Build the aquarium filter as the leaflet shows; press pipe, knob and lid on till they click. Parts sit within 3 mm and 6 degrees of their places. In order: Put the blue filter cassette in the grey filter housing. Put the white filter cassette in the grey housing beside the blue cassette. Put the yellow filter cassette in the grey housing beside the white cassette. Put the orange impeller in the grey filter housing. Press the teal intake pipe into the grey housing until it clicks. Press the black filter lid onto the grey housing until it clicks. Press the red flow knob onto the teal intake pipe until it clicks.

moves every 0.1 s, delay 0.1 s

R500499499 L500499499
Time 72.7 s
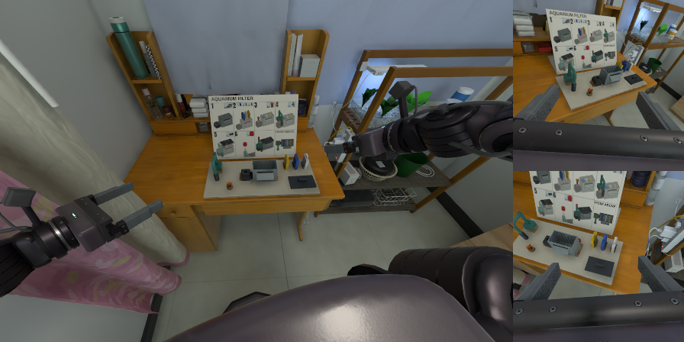C548 R557579342473566570592496540110e621563244 L431587306553530579585486449110e385595183

B505502500
B516507500
B528513500
B533515500
B528513500
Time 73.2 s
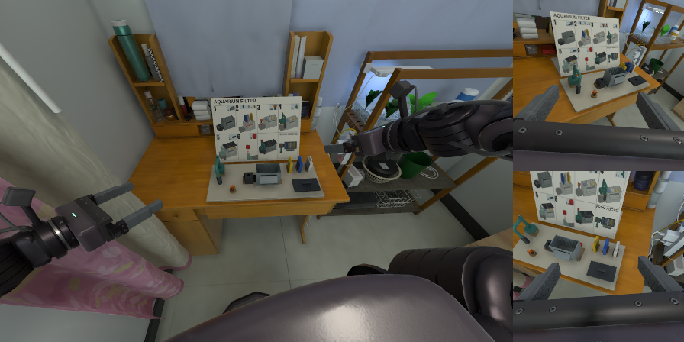C548 R556579342473566570592496540110e621562245 L430587306553530579585486449110e384595183

B514507500
hold
hold
hold
hold
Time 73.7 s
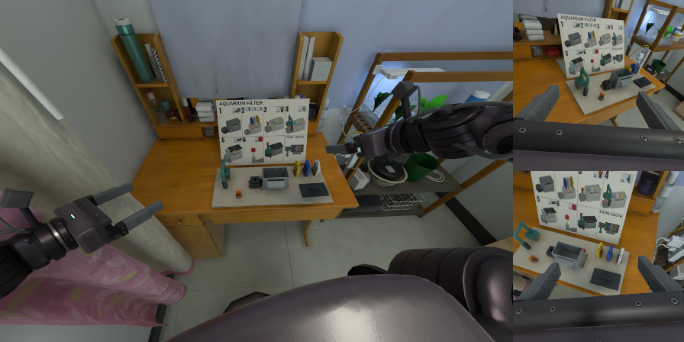C548 R557578341473566570592496539110e620563245 L431586306553530579585487448110e384596184

hold
hold
hold
hold
hold
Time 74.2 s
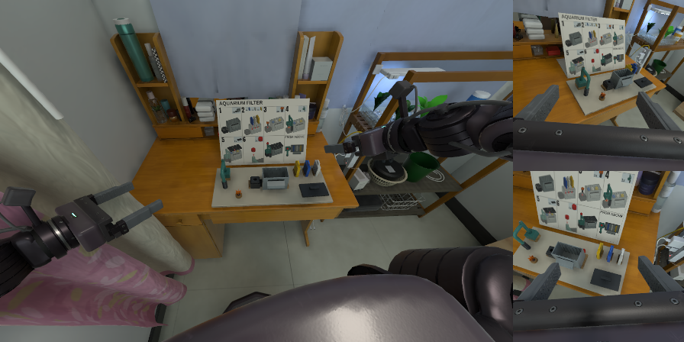C548 R557579342473566570592496540110e621563244 L431587306553530579585486448110e385595183

hold
R500500501
R501500505499501500500
R504500511498502500500
R506502517496504500500
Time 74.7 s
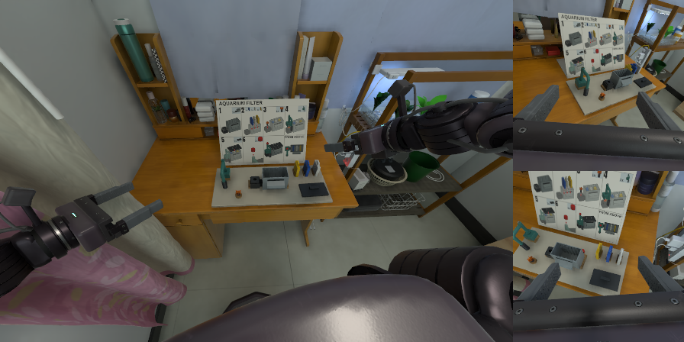C548 R558579344474567569592496538110e622561248 L431587306553530579585486449110e385595183

R507505523495505500500
R506508529494506500500
R505512533492507500500
R502518535491508499500
R500524535491508499500
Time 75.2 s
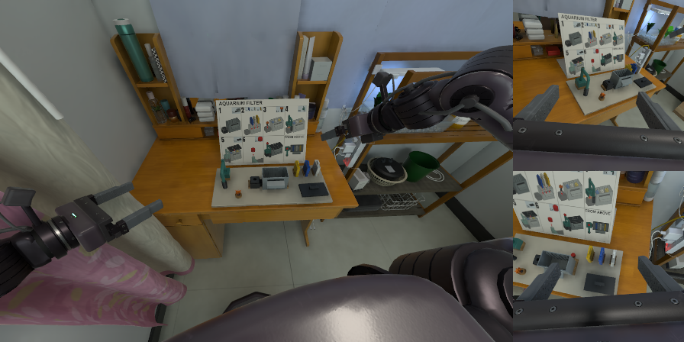C548 R561585361482577562596501527110e620555268 L431587306553531579585486449110e385595183

R497531534490509499500
R494536531489509498500
R492540526489508498500e479507543 Le499499501
R491542520490508498500e478512538
R490542513491507498500e477515532
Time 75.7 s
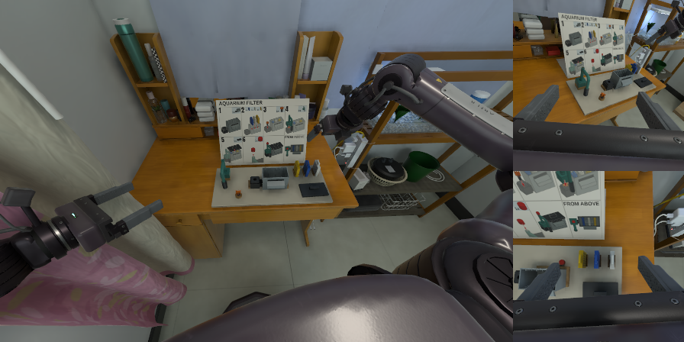C548 R558606377493588546599502511110e610556291 L431587306553531579585486449110e385595182

R490536509492506498500
R492532504493504498500
R495522502496503498500
R497512500498502499500
R499504499
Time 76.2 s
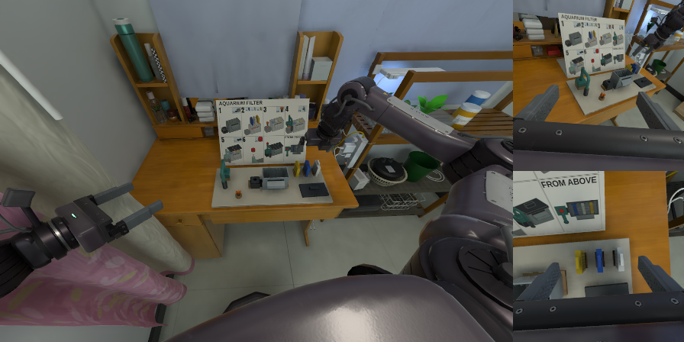C549 R554622380499593536600500503110e603562300 L431587305553531579585486449110e385595182

R499500498500500500500
hold
hold
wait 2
R500498499
hold
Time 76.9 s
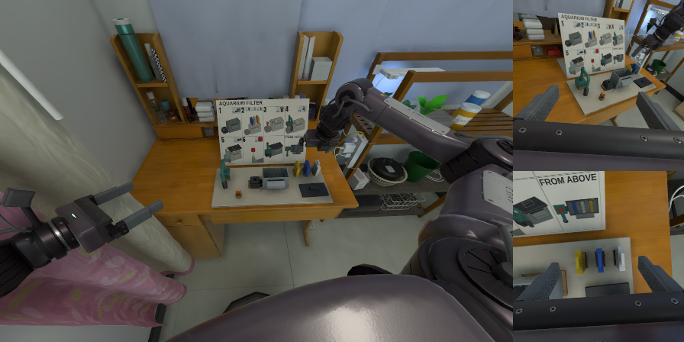C548 R554622380499593536600500503110e602562300 L431587305553531579585486449110e385595182

hold
hold
R500502499500500500460
R500505499500500500460
R500508498500500500460
R500509498
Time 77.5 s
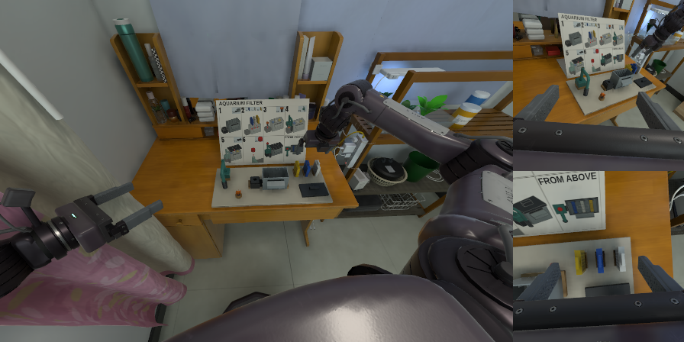C548 R554624380499593536600500503109e602562300 L431587305553531579585486449110e385595182

R501509499
R501508499500500500460
R501508499500500500460
R500509499500500500460
R500509499500500500473
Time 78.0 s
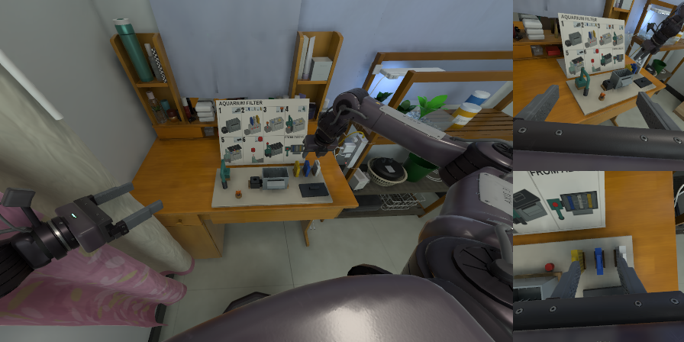C548 R554629380499593536600500503037e603564300 L431587305553531579585486449110e385595182

R500509499
R500511499
R500513499
R500513499
R500512499501500500482
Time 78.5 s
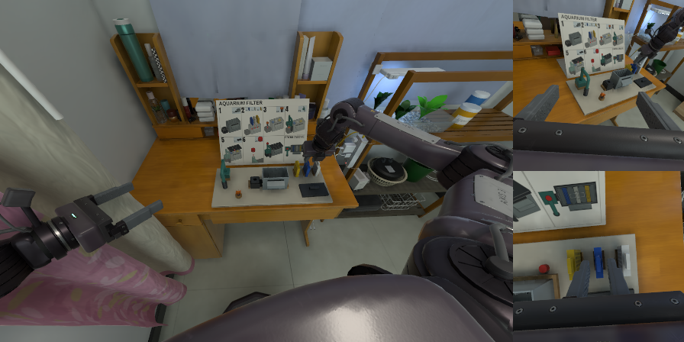C548 R554636380499593536600500503024e603565300 L431587305553531579585486449110e385595182

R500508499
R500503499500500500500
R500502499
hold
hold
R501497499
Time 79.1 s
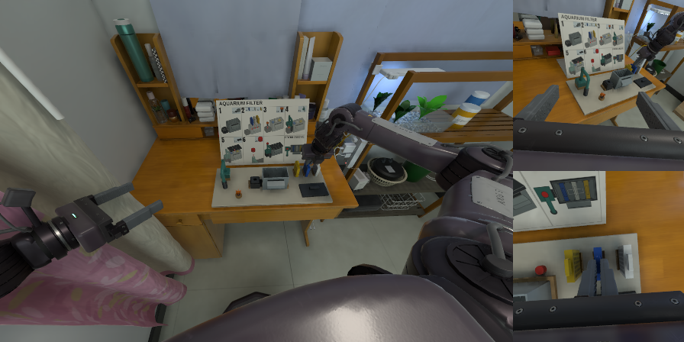C548 R554638381499593536600500503005e603566300 L431587306553530579585486449110e385595182

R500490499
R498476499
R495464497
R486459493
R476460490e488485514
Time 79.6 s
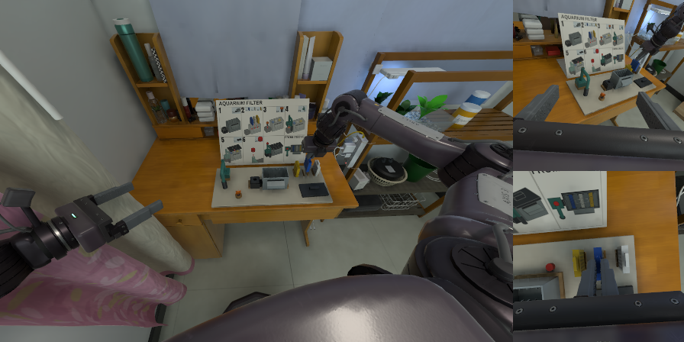C548 R551624379498593536600500504002e602563301 L431587305553531579585486449110e385595182

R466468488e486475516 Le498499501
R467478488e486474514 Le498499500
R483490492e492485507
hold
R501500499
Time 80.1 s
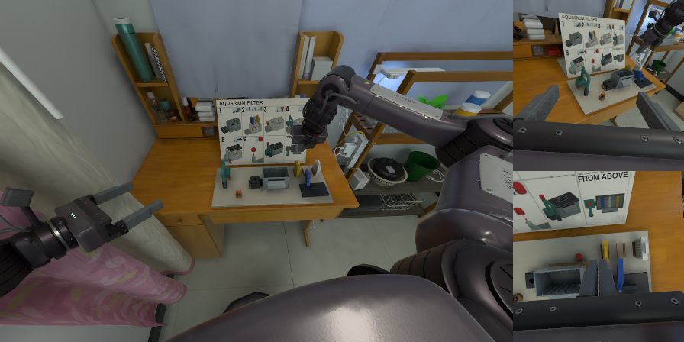C548 R540614375499593536600500503002e598553306 L431587305553530579585486449110e385595182

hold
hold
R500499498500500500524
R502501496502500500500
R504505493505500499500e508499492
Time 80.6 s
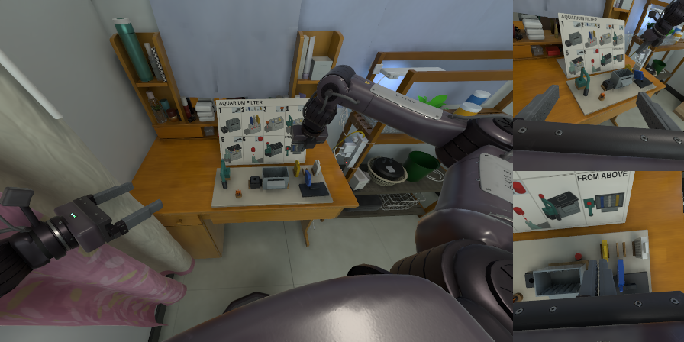C549 R540615375499593537600500503002e598554305 L431587305553530579585486449110e385595182

R507510486508501499500e515498484
R510514481512502499500
R512518476515502499500
R513520474516501499500
R514520473516501499500
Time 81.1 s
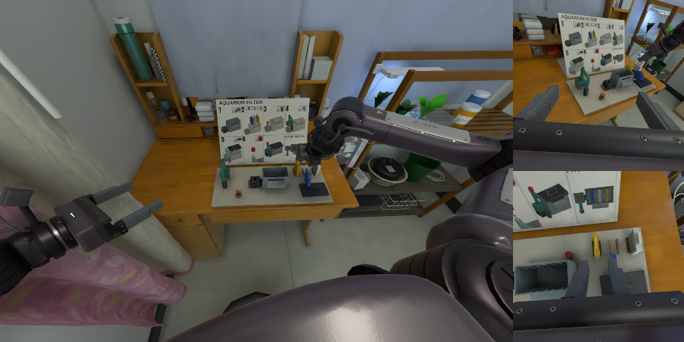C548 R545623364502582557600497500026e609556292 L431586305553530579585486448110e385595182

R513519474516501498500
R510517478514501499500
R507515483511501499500
R505512487509501499500
R503510492507501500500
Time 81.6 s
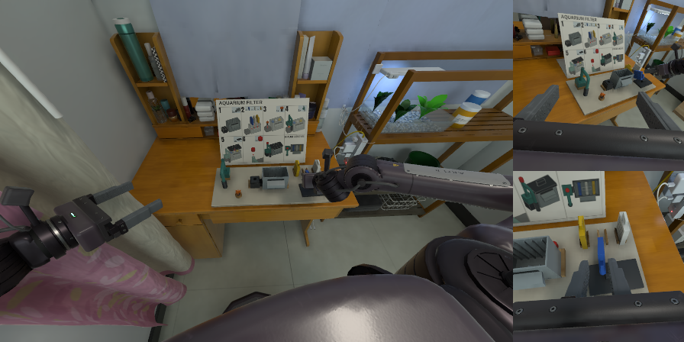C548 R550633354506566575600494497026e617557276 L431586306553530579585486448110e384595183

R503506496505501500500
R502502499
hold
hold
hold
R500502501
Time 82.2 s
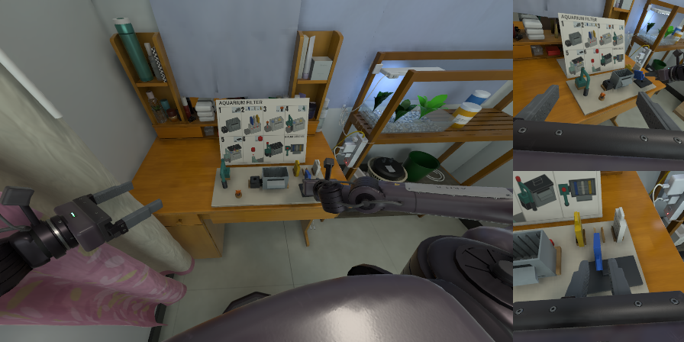C548 R551634353507563577600494496026e618557274 L431587306553531579585486449110e384595183

R500506503499499500500
R500510506498499500500
R501512508498500500500
R501511507
R500507505500500500474
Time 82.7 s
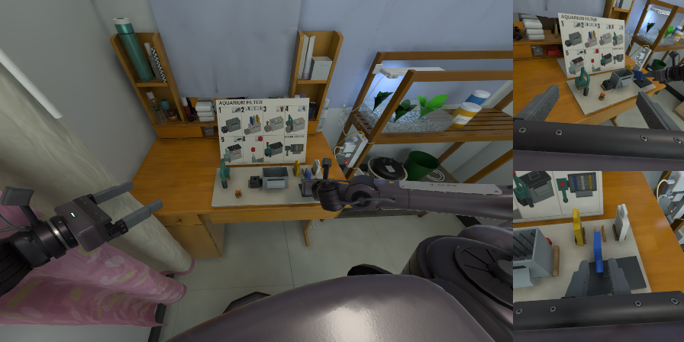C548 R551639356506565576600494497026e616559278 L431587306553531579585486449110e384595183

R500504502
R501503500
hold
hold
hold
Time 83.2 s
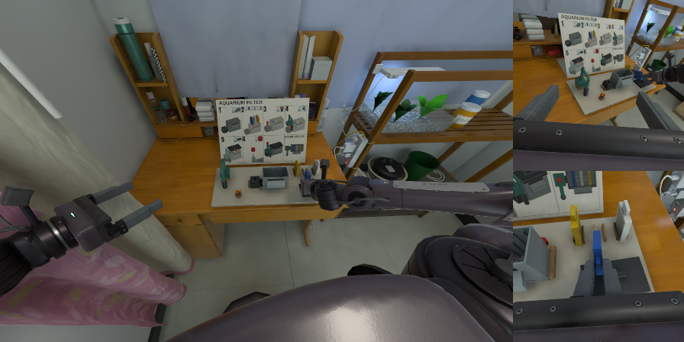C548 R551641357506565576600494497005e616559280 L431586306553530579585486449110e384595183

hold
R500493500
R499487500499500500500
R498483499496500500500
R498481498492500501500
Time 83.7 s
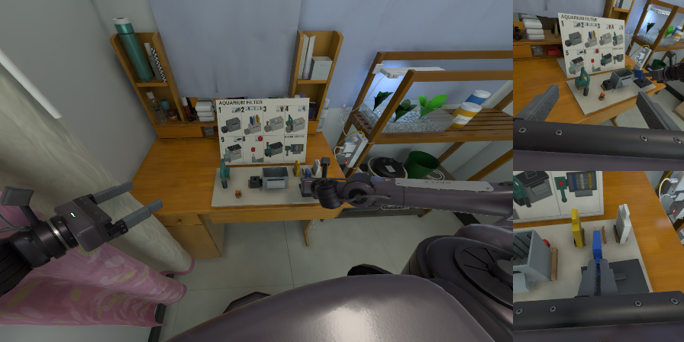C548 R551638358506566575600494497005e616558279 L431586306553530579585486449110e384595183

R498480498490500501500
R495476498487500500500
R491472499483500500500
R487471501482500500500
R482473502482500500500
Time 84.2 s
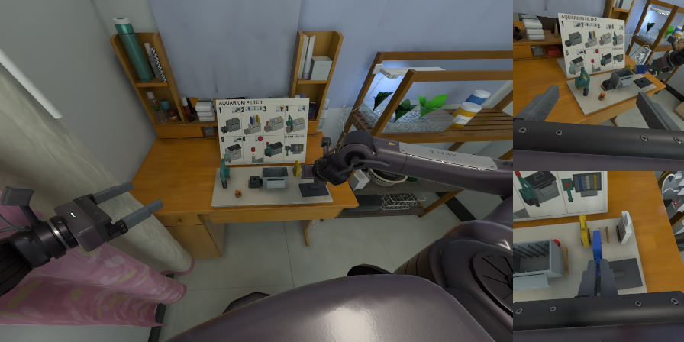C548 R548625357504582557600495499005e611556290 L431587306553530579585486449110e384595183

R477478501483500500500e472481537 Le500499501
R475483502484500500500e470467533
R474485504485499500500e467463529
R471488504484499501500e463468527
R468490505483500501500e458471526
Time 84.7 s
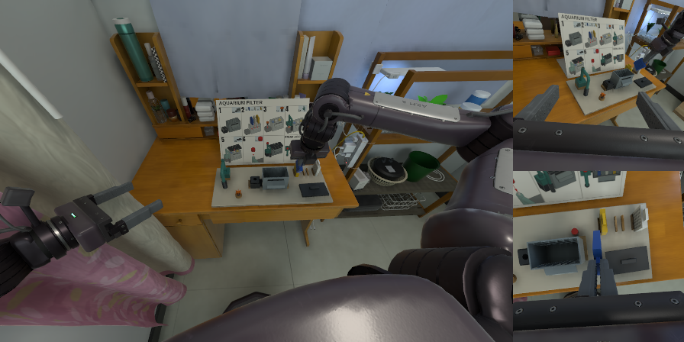C548 R535615359504596529600496501005e594542307 L431587306553530579585486449110e385595182

R467493505483500501500e454478525
R467496505483499501500e451482522
R467498505483499501500e447483519
R468499505484500501500e443488517
R470502504484500501500e441493513
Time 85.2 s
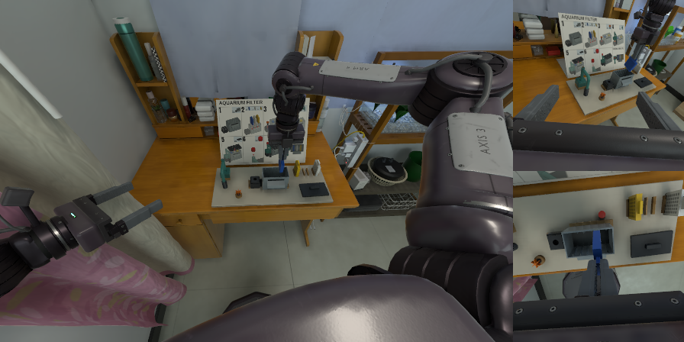C549 R517613363502600496600498503005e567531318 L431587305553531579585486449110e385595182

R477505502487500501500e450499509
R487506501492500501500e466503505
R496505499496500501500
R500502499
hold
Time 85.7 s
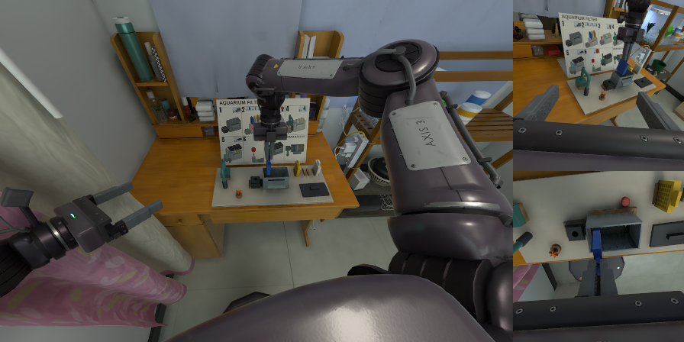C549 R508615364501598479600500503005e552531321 L431587305553530579585486449110e386595182

hold
hold
hold
hold
R503500499
hold
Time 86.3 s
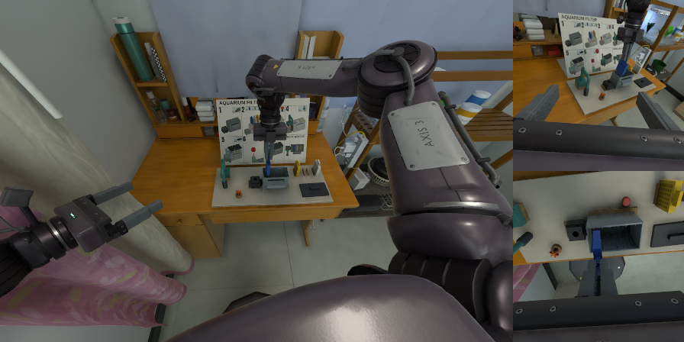C549 R508616364501598479600500503005e552531321 L431587305553530579585486449110e385595182

hold
hold
R500505498
R500511498e495501501
R501516499e494501501
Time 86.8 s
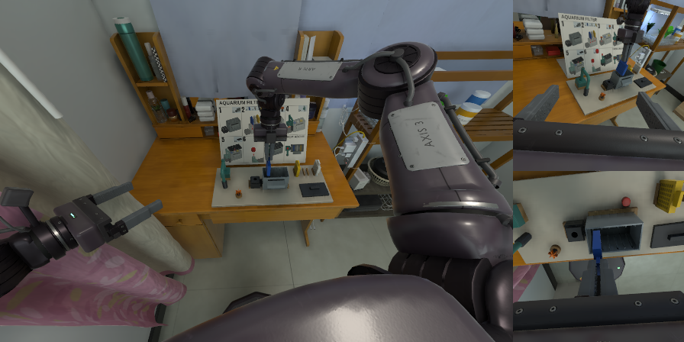C549 R508618364501598479600500503005e552532321 L431587305553530579585486448110e385595182

R501518499e494504502
R501525499e496511504
R501529499
R501528499
R501524499
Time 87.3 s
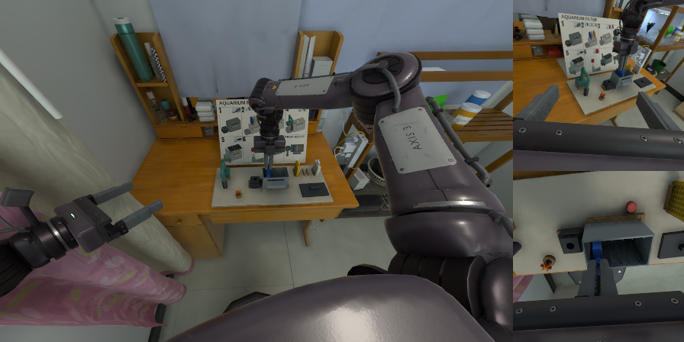C549 R508632364501598479600500503005e551537323 L431587305553530579585486449110e385595182

R501517499
R501511499
R501505499
hold
hold
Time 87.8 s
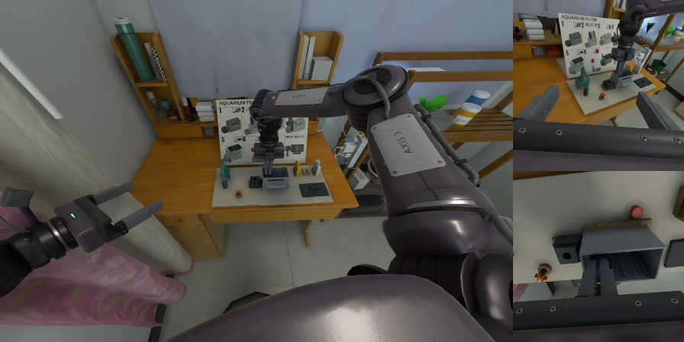C548 R508637364501598478600500503005e551540324 L431587305553530579585486449110e385595182

hold
R501500499
hold
hold
hold
R501499499
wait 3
R501499499500500500510
hold
hold
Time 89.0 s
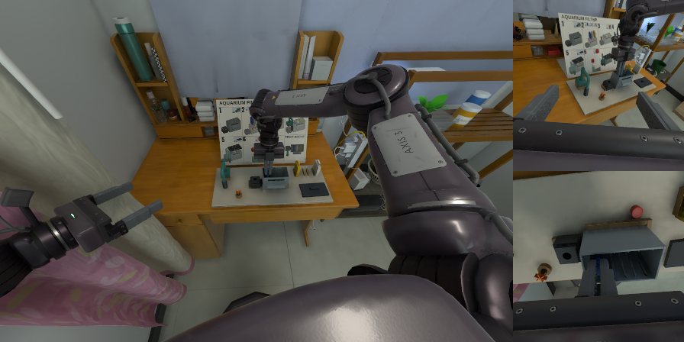C549 R508637364501598478600500503005e551540323 L431587305553530579585486449110e385595182

hold
hold
hold
R501499499
R501495499
R502490499501500500509
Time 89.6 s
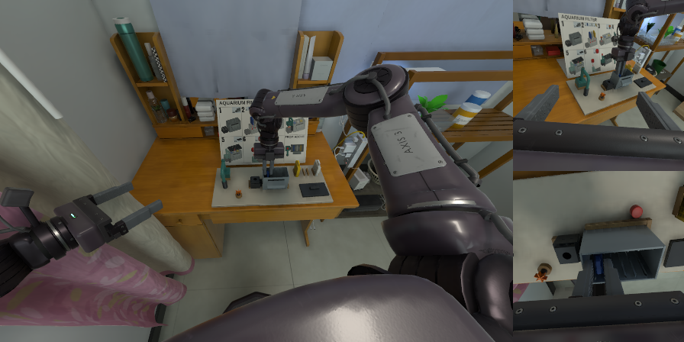C549 R508637364501598478600500503015e551540323 L431587305553530579585486449110e385595182

R507486500503500500500
R515486503505500500500
R528488508508500501500
R541493511511500501500
R548496513514500501500
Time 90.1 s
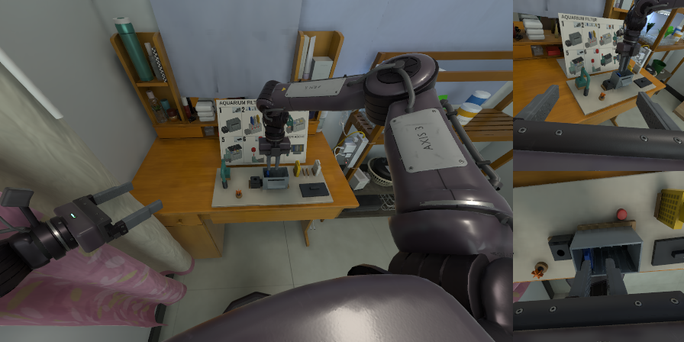C549 R518630367500599489600500503024e566535320 L431587305553530579585486448110e386595182

R551497514515500501500e550504484
R552497515514500500500e549510481
R551498515514499500500e547515478
R551498515515499501500e545515474
R550498514515500501500e542520472
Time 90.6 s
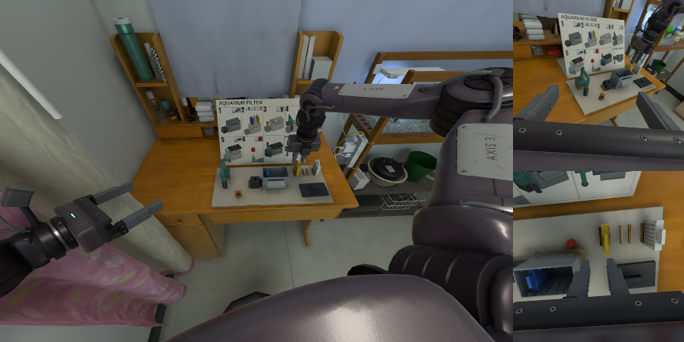C549 R545629375499599516600500504024e593540307 L431587305553530579585486448110e385595182

R545499512513500500500e535523473
R538501510511500500500e526520477
R524504507507500500500
R512505503504500500500
R504503501
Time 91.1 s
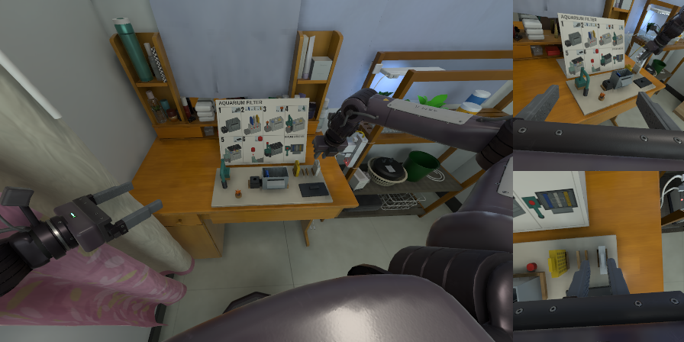C548 R564630381499594535600500504024e605548296 L431587306553531579585486448110e384595182

R500500499501501500500
hold
hold
R500499499
hold
R499499499
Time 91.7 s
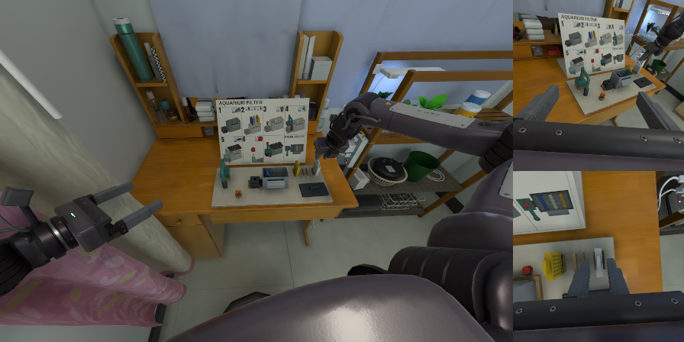C548 R565631381499593536600500503024e606548296 L431587305553531579585486449110e385595182

R498499499
hold
hold
R500500499
R501506499
R501512499
